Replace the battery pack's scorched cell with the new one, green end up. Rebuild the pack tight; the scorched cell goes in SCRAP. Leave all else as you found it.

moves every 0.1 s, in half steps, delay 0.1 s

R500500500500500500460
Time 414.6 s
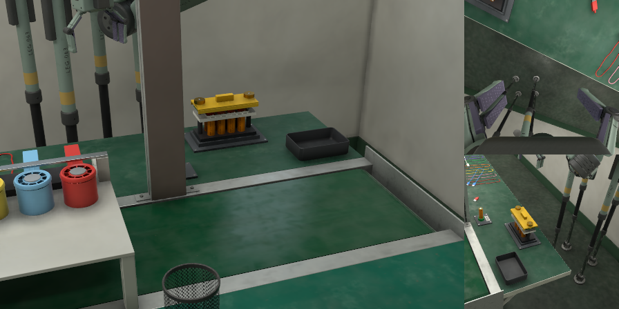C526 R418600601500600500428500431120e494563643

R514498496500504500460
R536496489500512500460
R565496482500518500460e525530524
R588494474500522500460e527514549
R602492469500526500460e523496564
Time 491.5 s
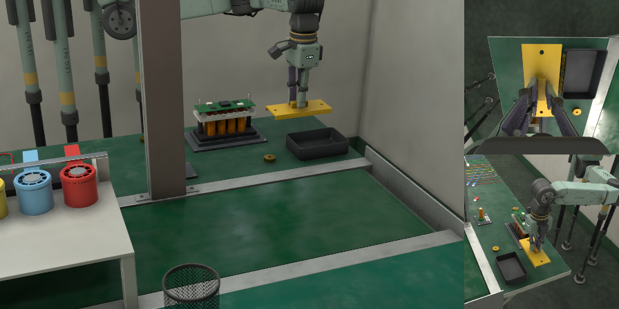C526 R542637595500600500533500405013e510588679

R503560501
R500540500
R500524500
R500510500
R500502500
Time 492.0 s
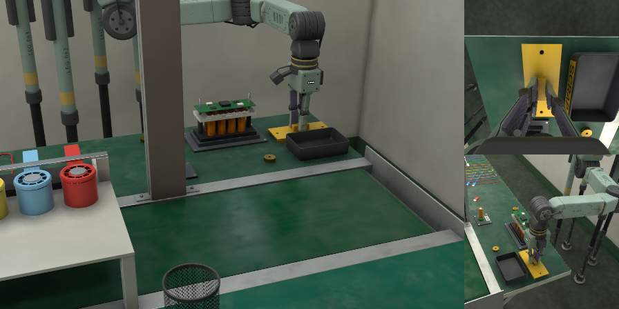C526 R543647595500600500533500405013e511593680

hold
hold
R500502500500500500513
hold
hold
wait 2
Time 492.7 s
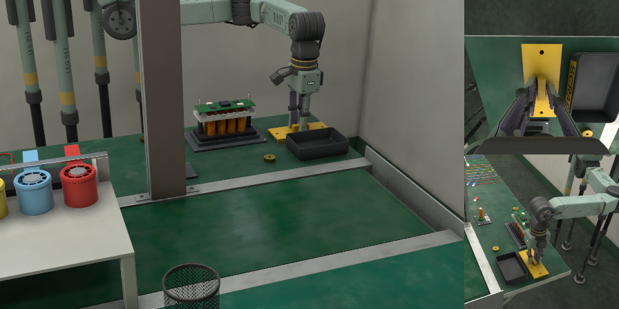C526 R543647595500600500533500405027e511593680

hold
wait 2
R500478500
R497452499500500500512
R492424498
R484408498
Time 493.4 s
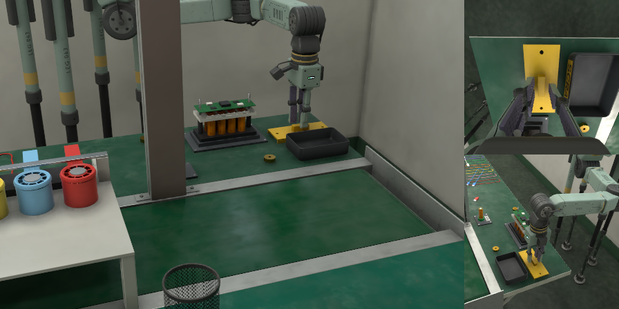C526 R542640595500600500533500405028e510589679

R465404494
R445416493
R424434490e488450503
R410454487e486448507
R402476485e489464502
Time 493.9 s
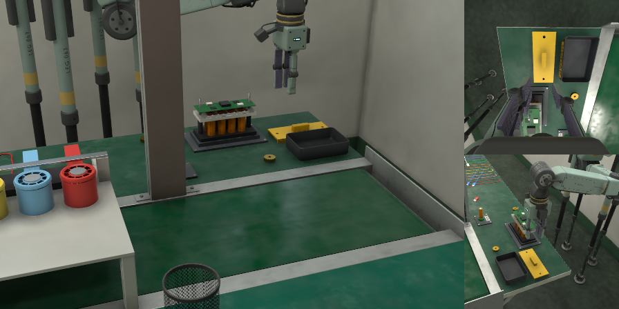C526 R528618593501600500533500405038e507575679

R396494487
R396508487
R402514485
R417524487
R441530491
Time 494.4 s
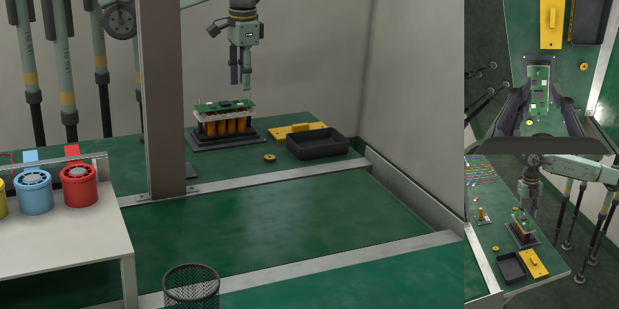C526 R503617590501600500533500405038e506572679

R471528495
R490520499
hold
hold
hold
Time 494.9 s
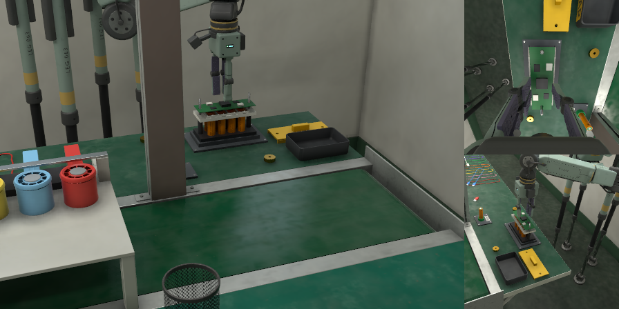C526 R495623589500600500533500405038e507573677

R503512501
R506522501
R506524501
R503518501
hold
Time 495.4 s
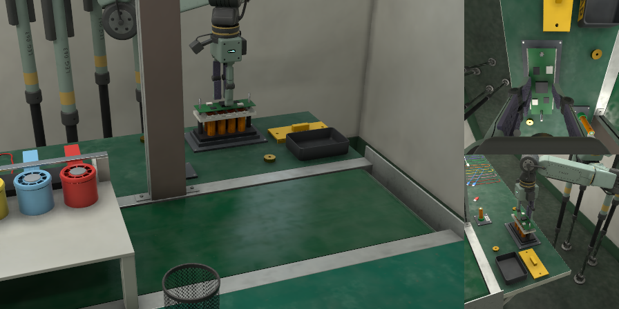C526 R496626589500600500533500405038e507575678

R500502500
R500500500500500500476
hold
hold
hold
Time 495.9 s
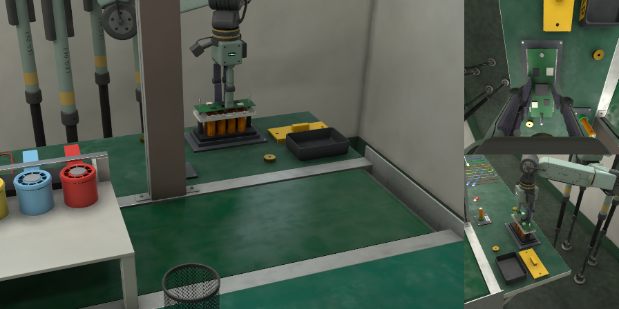C526 R496628589500600500533500405031e507576678

hold
hold
hold
hold
hold
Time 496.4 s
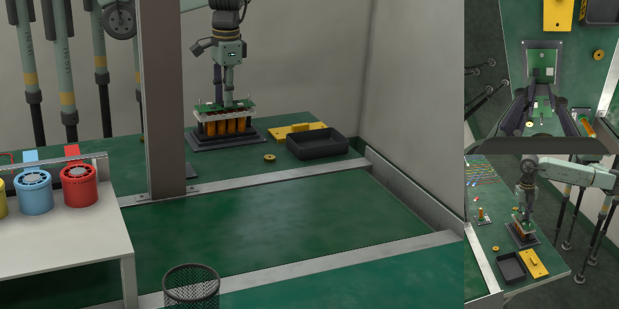C526 R496628589500600500533500405023e507576678

hold
hold
hold
R500482500
R500460500
R500436500
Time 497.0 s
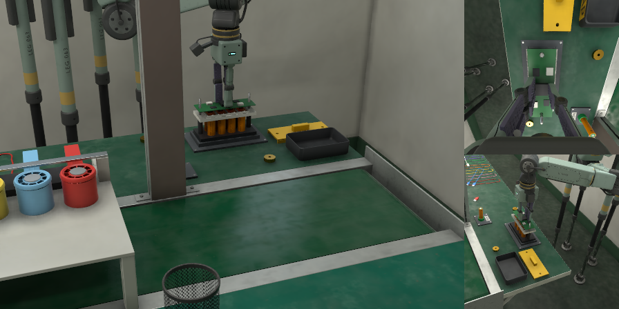C526 R496625589500600500533500405023e507574678

R504426502
R523428514
R545444525
R570476538
R589500549
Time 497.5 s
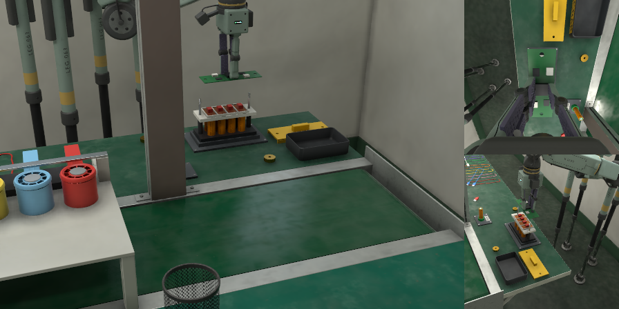C526 R501609592500600500533500405023e505568680

R594520553
R593530551
R588546547
R579560544
R568578539
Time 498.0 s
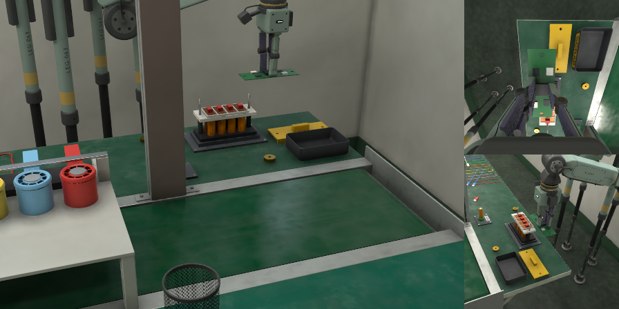C526 R527616606499600500533500405023e507577692

R555588529
R536596519
R523600514
R512588507
R503564501
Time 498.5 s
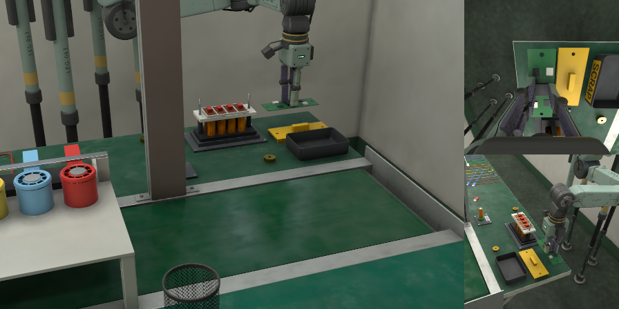C526 R539641613500600500533500405023e509590697

R500542500
R500524500
R500512500
hold
hold
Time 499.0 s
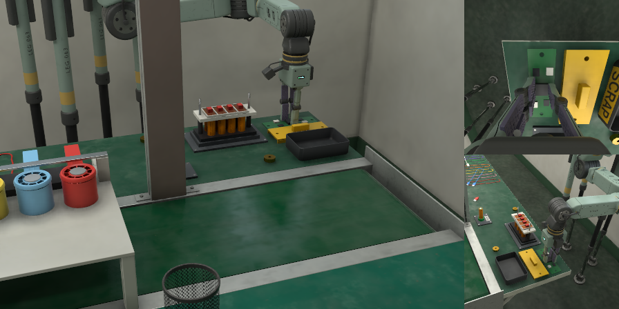C526 R539650613500600500533500405023e509593698

R500500500500500500510
hold
hold
hold
hold
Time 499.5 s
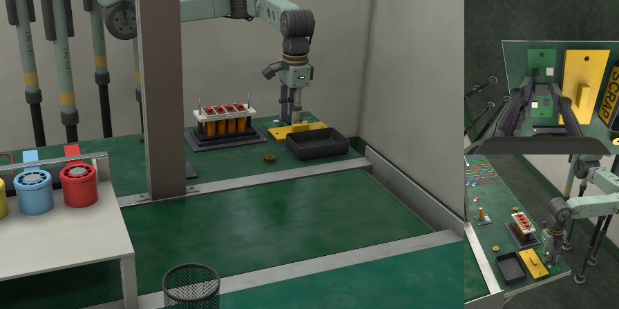C526 R539650613500600500533500405033e509593698

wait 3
R500476500
R499448498500500500539
R493418497
R486398493
R470398484
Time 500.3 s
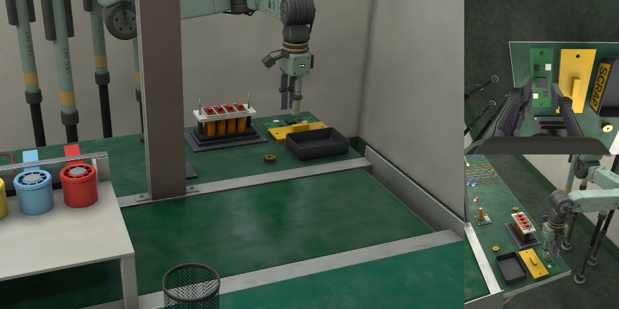C526 R538636612500600500533500405041e508584696

R452408474
R430428462
R413448452
R406474447
R404494448
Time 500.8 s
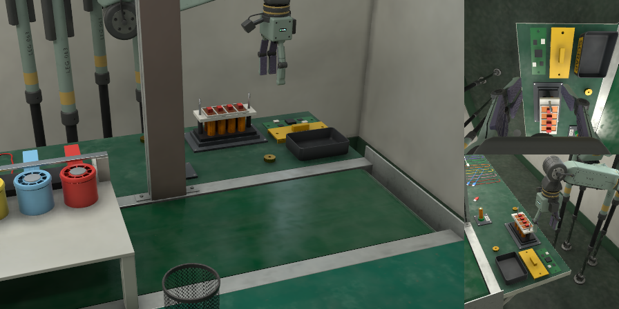C526 R521616603501600500533500405072e506574689

R400506446
R407516449
R424532457
R451542472
R475538488
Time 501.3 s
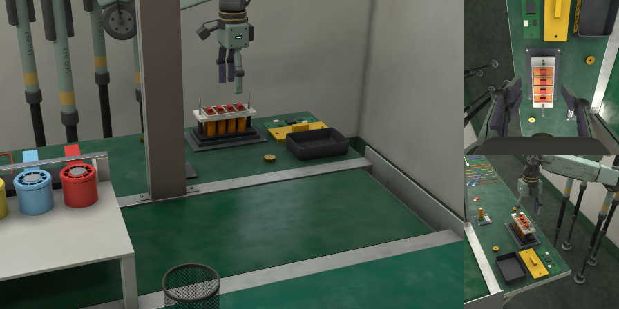C526 R498620590501600500533500405072e507573679

R492526495
R500512500
R500504500
hold
hold
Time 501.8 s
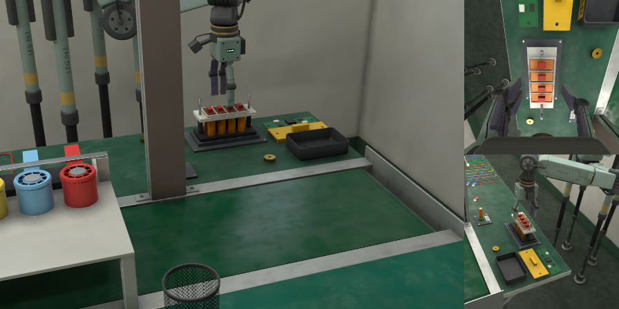C526 R495625588500600500533500405072e507575677

R503518501
R503536501
R500542500
R500532500
R500518500
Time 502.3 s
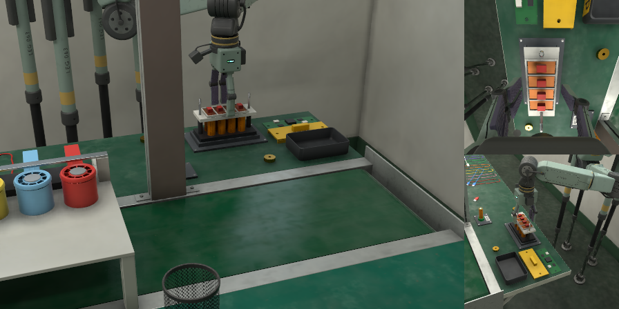C526 R495633588500600500533500405072e508579677

hold
hold
R500500500500500500476
R500500500
hold
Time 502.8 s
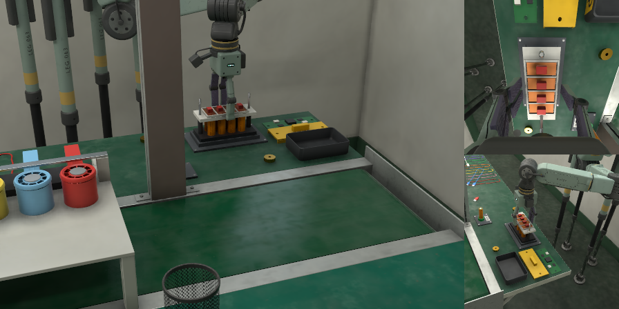C526 R495634588500600500533500405068e508580678

hold
hold
hold
hold
hold
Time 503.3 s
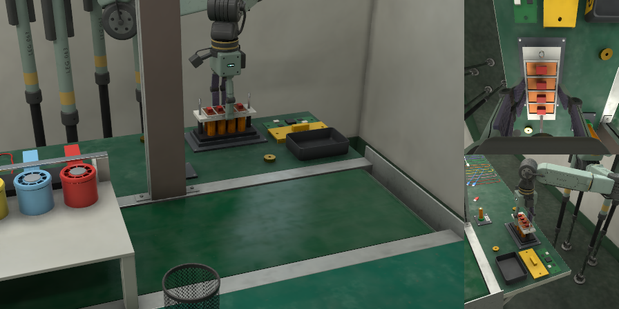C526 R495634588500600500533500405057e508580677

hold
hold
R500482500
R500462500
R500448500
